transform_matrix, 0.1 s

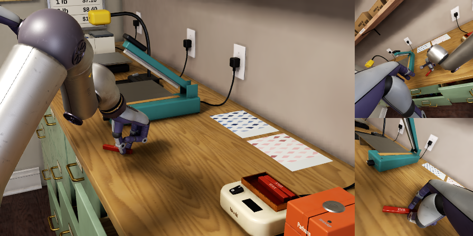R 644 -223 18, 8 16 -98, 87 -50 -2, 0, tips 16 38 137, 23 60 138, 6 36 96, -11 30 84. L 467 -35 275, -1 -1 -100, -91 41 1, 106, tips 17 12 136, 28 -115 137, 5 -116 138, -18 -116 134. Camera -282 -661 492, 89 29 -36, 30 -95 -1
right matrix: 0.493 0.867 0.076 0.644 0.851 -0.499 0.163 -0.223 0.179 -0.016 -0.984 0.018; gripper: 0.000; thumb: 0.016 0.038 0.137; index: 0.023 0.060 0.138; middle: 0.006 0.036 0.096; ring: -0.011 0.030 0.084
left matrix: -0.412 -0.911 -0.012 0.467 -0.911 0.412 -0.013 -0.035 0.016 0.006 -1.000 0.275; gripper: 0.106; thumb: 0.017 0.012 0.136; index: 0.028 -0.115 0.137; middle: 0.005 -0.116 0.138; ring: -0.018 -0.116 0.134

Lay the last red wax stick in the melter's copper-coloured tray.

right matrix: 0.488 0.867 0.103 0.646 0.852 -0.499 0.162 -0.222 0.192 0.009 -0.981 0.033; thumb: 0.019 0.055 0.132; index: 0.022 0.046 0.132; middle: 0.005 0.034 0.092; ring: -0.011 0.029 0.079
